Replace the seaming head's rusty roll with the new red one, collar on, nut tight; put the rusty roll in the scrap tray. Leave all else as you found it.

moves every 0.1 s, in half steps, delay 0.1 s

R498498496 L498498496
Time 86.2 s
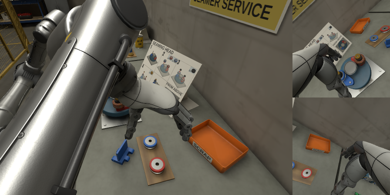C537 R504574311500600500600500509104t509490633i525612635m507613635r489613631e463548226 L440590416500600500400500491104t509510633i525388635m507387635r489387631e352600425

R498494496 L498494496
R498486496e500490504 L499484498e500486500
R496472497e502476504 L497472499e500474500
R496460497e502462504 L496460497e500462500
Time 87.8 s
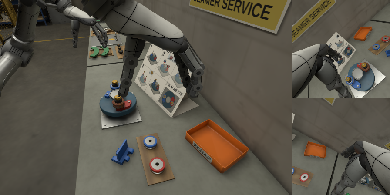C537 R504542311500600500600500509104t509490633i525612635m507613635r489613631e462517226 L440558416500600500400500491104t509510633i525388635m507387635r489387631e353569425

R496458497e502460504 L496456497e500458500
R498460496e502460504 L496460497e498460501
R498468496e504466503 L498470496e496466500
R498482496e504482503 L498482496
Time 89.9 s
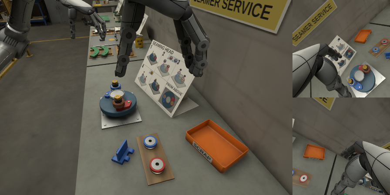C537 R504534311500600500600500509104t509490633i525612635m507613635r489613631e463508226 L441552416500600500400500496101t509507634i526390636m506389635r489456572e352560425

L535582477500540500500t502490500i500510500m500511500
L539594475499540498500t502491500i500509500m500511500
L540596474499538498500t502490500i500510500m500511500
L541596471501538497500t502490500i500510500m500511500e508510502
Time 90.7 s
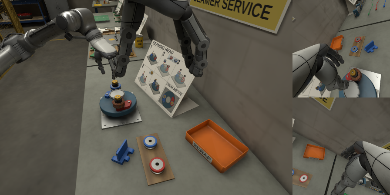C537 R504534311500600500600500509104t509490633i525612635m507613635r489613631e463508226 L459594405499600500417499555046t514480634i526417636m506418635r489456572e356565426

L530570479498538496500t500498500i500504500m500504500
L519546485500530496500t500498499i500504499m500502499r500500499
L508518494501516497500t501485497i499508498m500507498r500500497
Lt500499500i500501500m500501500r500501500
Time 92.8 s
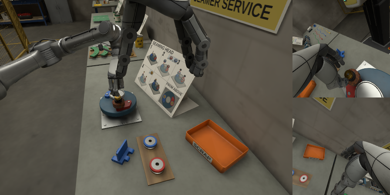C537 R504534311500600500600500509104t509490633i525612635m507613635r489613631e463508226 L464609402500600500510500599040t514477634i525422635m506421635r489457571e385574425

L495526496500540500500e536492495
L496526497503538501500e536484495
L499524498500538500500e537486494
L499520498500536500500e533492494
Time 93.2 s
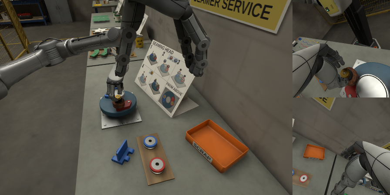C537 R504534311500600500600500509104t509490633i525612635m507613635r489613631e463508226 L464616402500600500539500592040t514477634i525422635m506421635r489457571e391571425

L498510496502522499500e520496496
L496502497e508500498
Le508504498
L496498497500500500500
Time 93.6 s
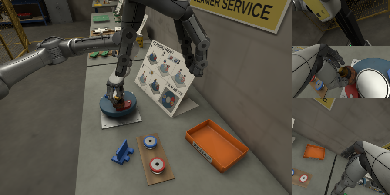C537 R504534311500600500600500509104t509490633i525612635m507613635r489613631e463507226 L464617402500600500548500588040t514477634i525422635m506421635r489457571e393569424

hold
Le510518497
Le507532496
Lt500497500e507534496
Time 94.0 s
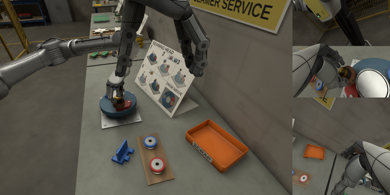C537 R504534311500600500600500509104t509490633i525612635m507613635r489613631e463507226 L464617402500600500548500588040t514477634i525422635m506421635r489457571e394572424

L497496499t501494500i500504500m500504500e509534495
L499494498500498500500t501494500e507524496
Lt501494500i500504500m500504500e505512497
Lt501495500i500504500m500504500
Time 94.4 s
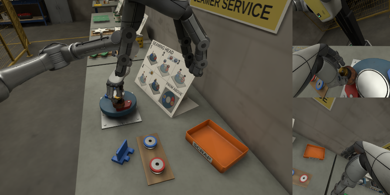C537 R504534311500600500600500509104t509490633i525612635m507613635r489613631e463508226 L464617402500600500547500588030t515472635i525426635m506425635r489457571e394576424

L496498497500502500500t500500499i500504500m500504500
Lt500501499i500504500m500504500
Li500504500m500504500
Li500504500m500504500
Li500504500m500504500
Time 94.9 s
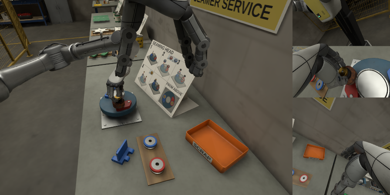C537 R504534311500600500600500509104t509490633i525612635m507613635r489613631e463508226 L464617402500600500548500588026t515473634i525431635m506431635r489457571e394576424

L498498496500498500500i501500500m501505500
L499498498500466500500t501491499i499504499m500503499
L497498499500424500500t502479495i498509497m500507496r500500497
L496496500500400500500t503469490i497515495m499512494
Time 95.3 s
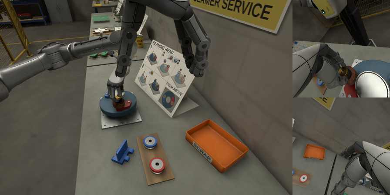C537 R504534311500600500600500509104t509490633i525612635m507613635r489613631e463508226 L464617402500600500523500597022t515471634i525432635m507433635r489456570e387574425

L495496498500396500500t503470489m499513493r500500497
L496496497499410498500t503470489i498517494m499515494r500500497
L496494497501430497500t503471489r500500497
L496494497501442497500t503471489r500500497e454416491
